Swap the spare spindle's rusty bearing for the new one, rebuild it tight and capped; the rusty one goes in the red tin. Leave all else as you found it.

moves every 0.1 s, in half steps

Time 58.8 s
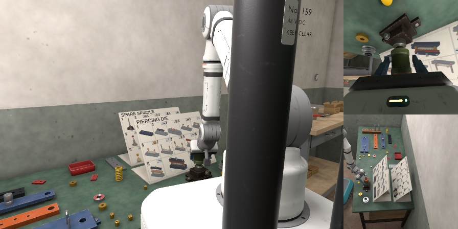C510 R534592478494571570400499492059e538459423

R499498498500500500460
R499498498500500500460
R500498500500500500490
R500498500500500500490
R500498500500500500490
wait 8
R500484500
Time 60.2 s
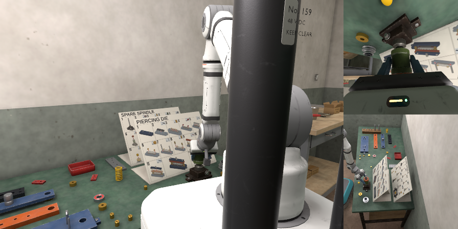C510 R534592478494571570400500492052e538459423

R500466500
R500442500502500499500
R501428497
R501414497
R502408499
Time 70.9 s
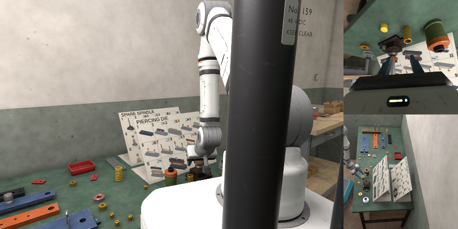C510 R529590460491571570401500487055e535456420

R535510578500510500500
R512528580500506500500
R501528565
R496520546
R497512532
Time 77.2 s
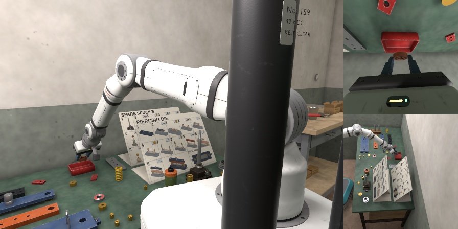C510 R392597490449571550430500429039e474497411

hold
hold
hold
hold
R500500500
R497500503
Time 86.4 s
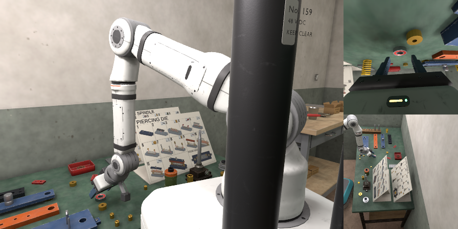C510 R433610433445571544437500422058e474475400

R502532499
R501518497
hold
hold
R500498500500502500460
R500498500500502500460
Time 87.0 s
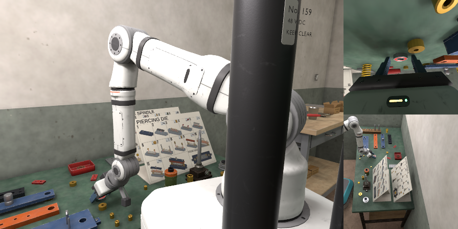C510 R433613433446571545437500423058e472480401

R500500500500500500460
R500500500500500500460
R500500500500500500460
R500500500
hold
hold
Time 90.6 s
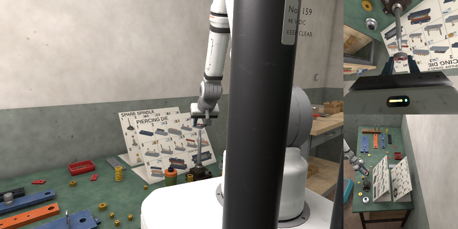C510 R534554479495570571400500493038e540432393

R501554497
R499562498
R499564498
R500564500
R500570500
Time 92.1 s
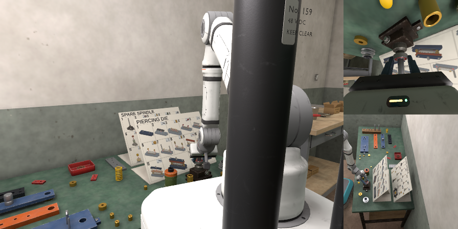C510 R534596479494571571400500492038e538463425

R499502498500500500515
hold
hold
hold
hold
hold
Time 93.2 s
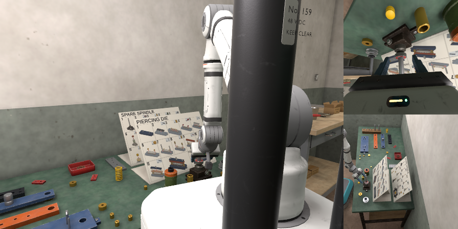C510 R534591469494571570400500492063e538457422

R465478417500490500500
R446504430500486500500
R444534444500484500500
R458548460500488500500
R479546477
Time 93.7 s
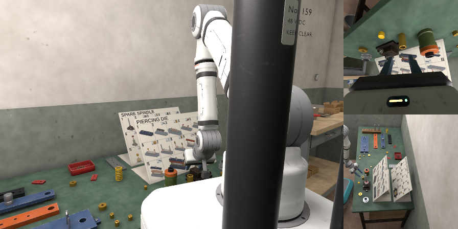C510 R524594452487571570402500482043e529460423

R493530490500498500500
R501514497
hold
R500500500
hold
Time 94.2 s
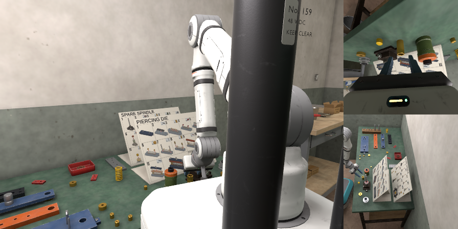C510 R523598451487571569402500481043e528465426

R498510505
R498524514
R496540521
R495548524
R495546522
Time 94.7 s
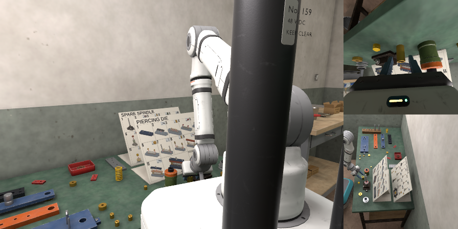C510 R522606455487571569402500481043e527472430

R497534517
R498520510
hold
hold
hold
R500500500500500500460
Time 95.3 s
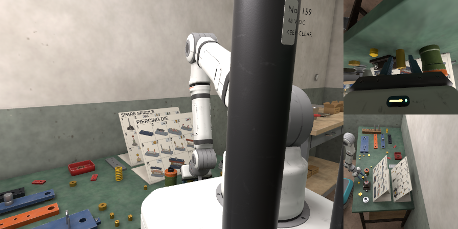C510 R521610457487571569402500481043e526477432

R500500500500500500460
R500500500500500500460
R500498500500500500465
hold
hold
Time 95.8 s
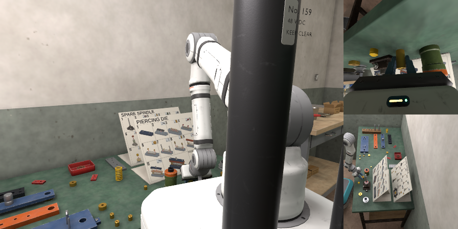C510 R521610457487571569402500481024e526477432

hold
hold
R500474500
R500444500
R502414499
R503398501
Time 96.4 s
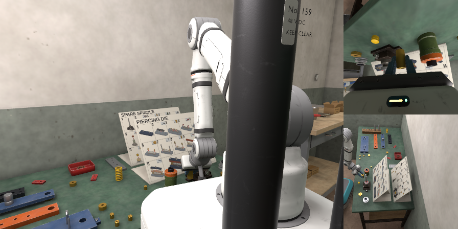C510 R521597457487571569402500481024e527467427

R502388504
R502386505
R502388505
R503388507
R503388507500502500500
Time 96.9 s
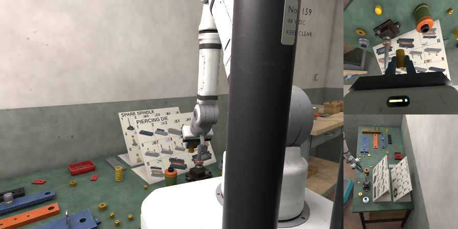C510 R522569459487571569402500481024e533439403

R508390512
R519404533500506500500
R531424558500510500500
R540456579500512500500
R545482585500512500500
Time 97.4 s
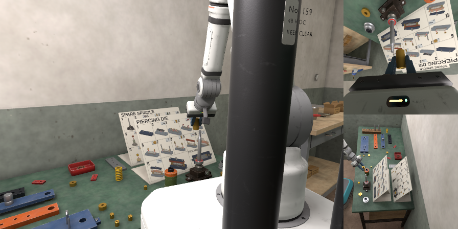C510 R529550471491571570401500488024e539427384

R539498568500510500500
R527500545502508499500
R512498521
hold
hold
hold
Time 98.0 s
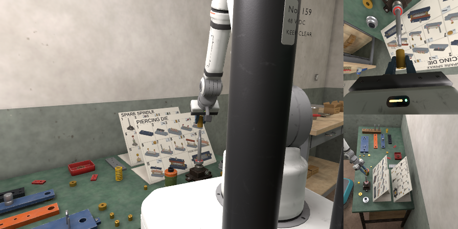C510 R534550479495571571400500492024e540430390

R501516497
R501534497
R501552497
R499558498
R499560498
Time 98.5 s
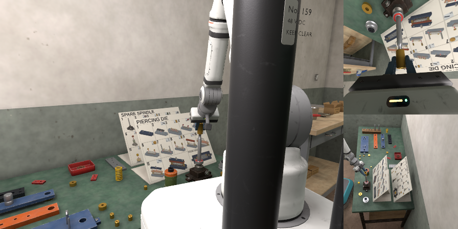C510 R534559479495571571400500492024e540435398

R499558498
R499564498
R499570498
R500574500
R500572500
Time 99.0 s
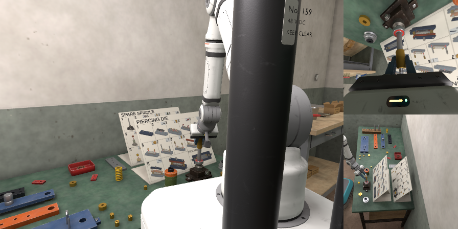C510 R534577479495571571400500492024e539446412

R500564500
R499556498
R499540498
R500526500
R499512498
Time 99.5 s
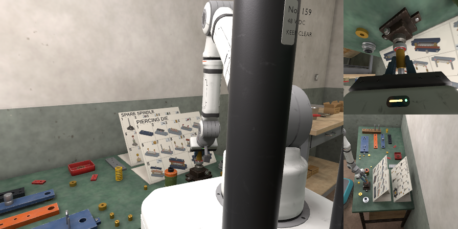C510 R534589479495571571400500492024e538457421

hold
hold
R500502500498500501514
hold
hold
hold
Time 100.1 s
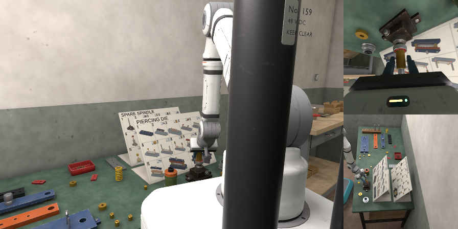C510 R534590479495571570400500493037e538457422

hold
hold
R500498496500500500534
R502492475
R503486453
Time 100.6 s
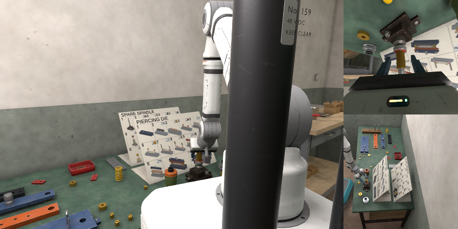C510 R534589476495571570400500493060e538456421

R502478427
R495476412500496500500
R463482418500488500500
R429492435500482500500
R405500451500476500500
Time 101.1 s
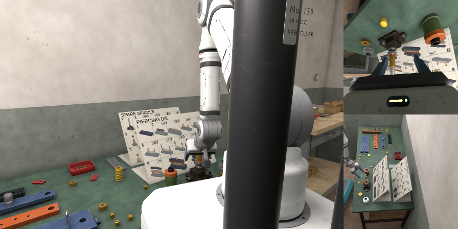C510 R524585457488571570401500484072e533451416

R401504455500474500500
R406504457500474500500
R412506461500476500500
R440512470500482500500
R470520478499490503500
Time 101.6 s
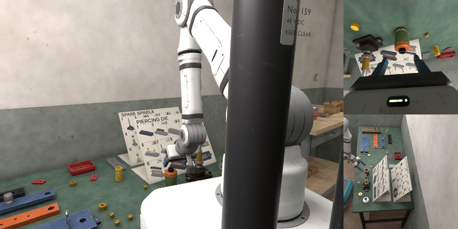C510 R504587448476571566406501465072e517452413

R492516488499496503500
hold
hold
R500500500
R499502503
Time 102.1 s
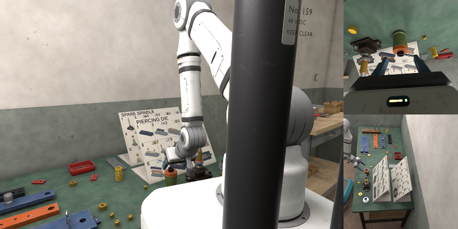C510 R504589447474571566407500464072e516455415

R496518506
R496538511
R493560519
R491572524
R492572521
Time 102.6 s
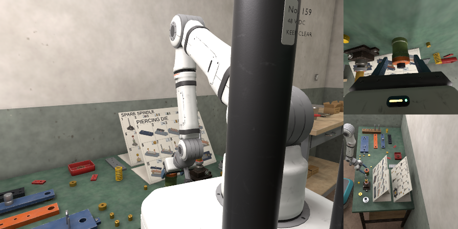C510 R502602451474571566407500464072e513466422

R493560519
R495542513
R497528508
R499514503
hold
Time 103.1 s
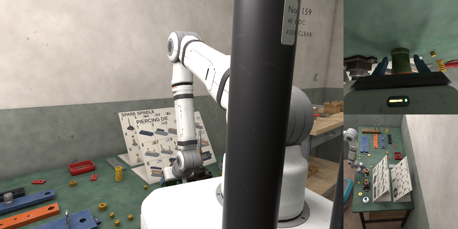C510 R501610454474571566407500464072e511477428

hold
R500500500500500500460
R500500500500500500460
R500500500500500500460
R500498500500500500460
R500498500500500500460
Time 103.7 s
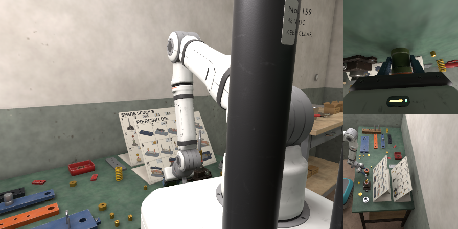C510 R501610454474571566407500464052e511477428

R500498500500500500490
R500498500500500500490
R500498500500500500490
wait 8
R500478500
R500458500
R503438501
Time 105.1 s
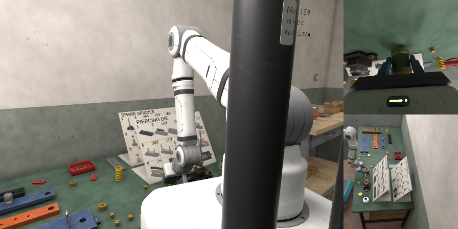C510 R501605454475571565407500464052e512473426

R505422502
R512406508502504499500
R517394514502506499500
R524392520502508499500
R530394524501508502500
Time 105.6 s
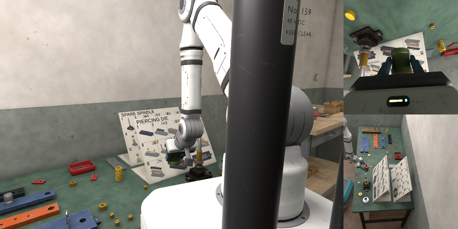C510 R505581457478571567405500468052e520450411

R534394526501508502500
R534394526502508499500
R535394528502510499500
R538400531502512499500
R553414540503514501500
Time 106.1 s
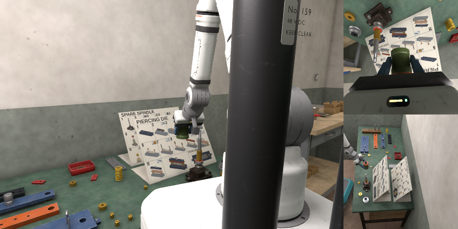C510 R515556464484571568403500477052e532431390

R568434548503516501500
R578462555500520500500
R578482557500520500500
R562494544502516499500
R542496529502510499500
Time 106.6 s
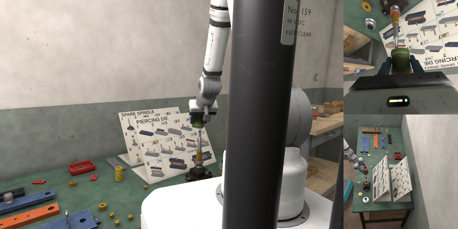C510 R532550477494571570400500491052e540429387

R520496511
hold
R501498497
hold
R499500498503500501500
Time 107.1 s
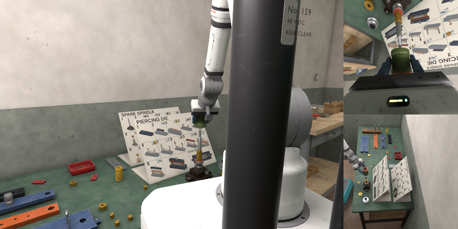C510 R534550478495571570400500492052e541429388

R501516497
R503536497
R501554497
R499564498
R499572498
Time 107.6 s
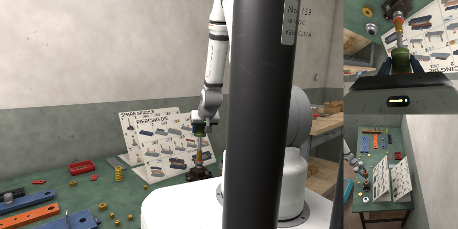C510 R534562478494571570400500492052e540435398

R499574498
R499570498
R499564498
R498564496
R498564496
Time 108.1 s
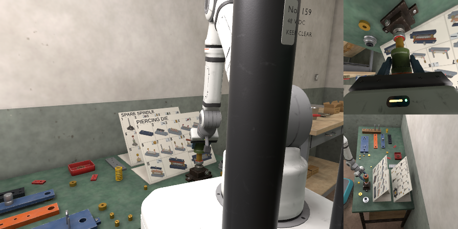C510 R534581478495571570400500492052e539448414

R499558498
R499548498
R501534497
R501524497
hold
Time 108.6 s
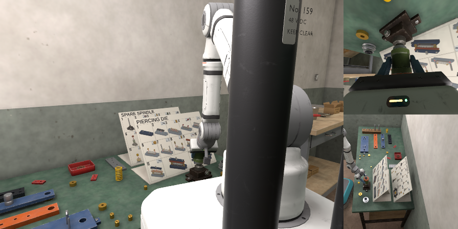C510 R534590478495569572400500492052e538458422

hold
R500504496
R500498496
R500504496
R500512496
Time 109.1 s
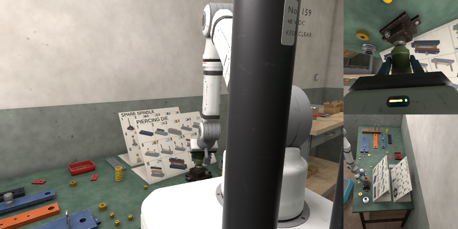C510 R534591478495570571400500492052e538458422

hold
hold
hold
R499502498498500501515
hold
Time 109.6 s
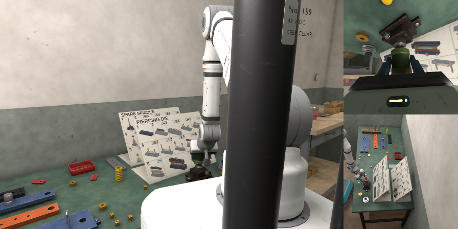C510 R534592478494570571400500492056e538459423

hold
hold
R500498496500500500510
R502492475
R506486449
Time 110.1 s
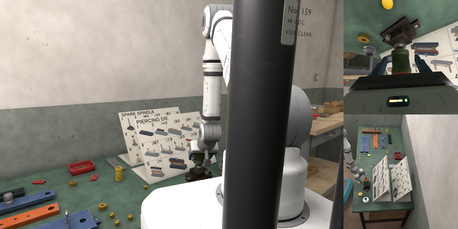C510 R534591475494570571400500492077e538458422

R508480422
R518478413500502500500
R549484449499510498500
R582494496497520499500
R597502535491524500500
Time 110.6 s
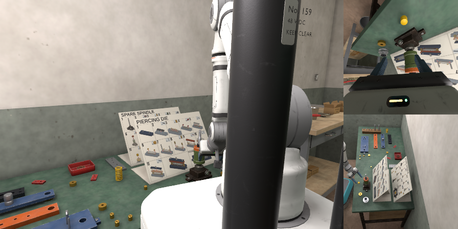C510 R546588463501571570400500501077e543453419

R592506553485522500500
R577504564477516502500
R564504568470512502500
R547502569466508502500
R532502565464506503500
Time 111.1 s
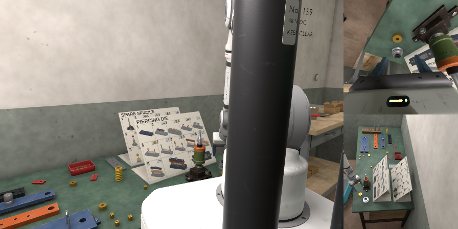C510 R562589480507586551401500513077e554452417

R524502562462504504500
R520502559463502506500
R517504556463502506500
R515504552462502504500
R515506548462502504500
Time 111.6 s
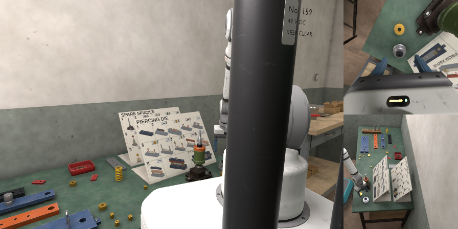C510 R567590495503598520401500515077e556460423

R516512545465502505500
R513536538471502504500
R509560529477500504500
R504562514487500501500
R502546505
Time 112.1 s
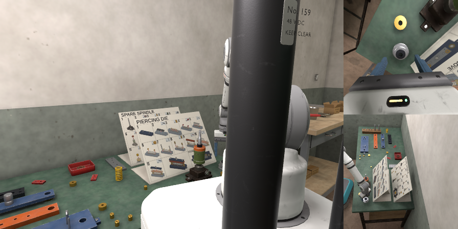C510 R569601502500600500401500516077e558480434

R502522499
hold
R500500500
hold
R499502498
R499516498
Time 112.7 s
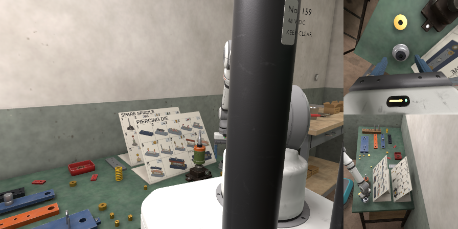C510 R569603502500600500401500516077e559482435

R499534498
R500546500
R500548500
R502540499
R500526500
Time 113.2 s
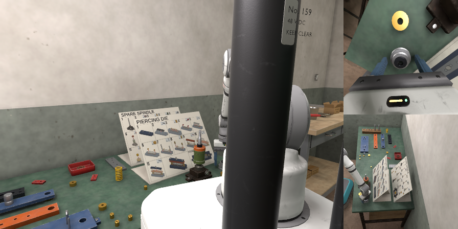C510 R569613502500600500401500516077e559489437

R500514500
hold
hold
R501498497500500500460
R499498498500500500460
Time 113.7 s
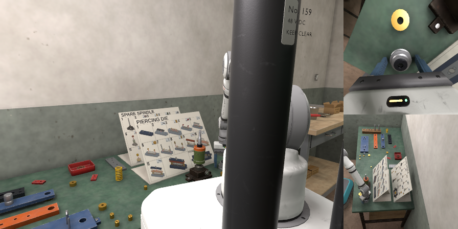C510 R569615502500600500401500516077e559491437

R500500500500500500460
R500500500
R500500500500500500460
R500498500500500500460
R500498500500500500490
R500498500500500500490
